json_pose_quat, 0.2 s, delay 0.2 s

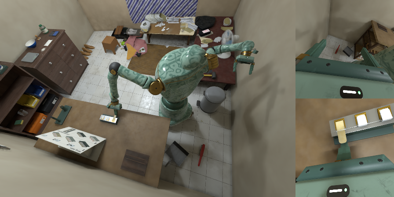R 21 -639 22, 46 -36 -81, -62 -79 -1, 0. L 250 450 221, 69 -58 -44, -59 -80 14, 110. Base. Camera 618 -395 1141, -48 7 -87, 40 91 -14
{"right": {"position": [0.021, -0.639, 0.022], "rotation": [0.098, 0.899, -0.313, 0.291], "gripper": 0.000}, "left": {"position": [0.250, 0.450, 0.221], "rotation": [0.218, 0.818, -0.230, 0.481], "gripper": 0.110}, "base": [0.000, 0.000, 0.000]}

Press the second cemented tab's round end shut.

{"right": {"position": [0.022, -0.639, 0.034], "rotation": [0.097, 0.901, -0.313, 0.285]}, "left": {"position": [0.249, 0.450, 0.221]}}
